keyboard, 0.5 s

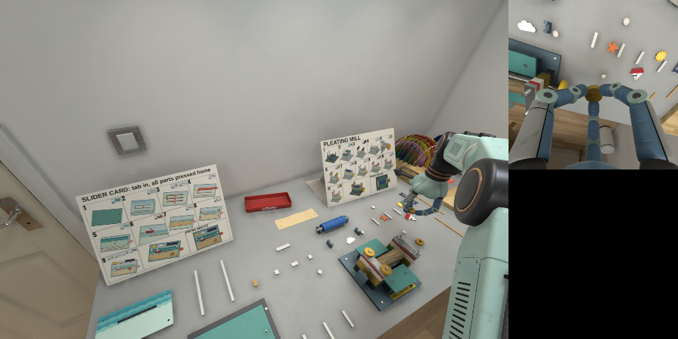R 557 520 460, 0 100 0, 98 0 21, 21, tips 0 -18 145, 16 10 145, -16 10 145. Base. Camera 668, 0 60 80, 100 0 0

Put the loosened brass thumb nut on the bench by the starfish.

> d5 f93 w5 e11 x15
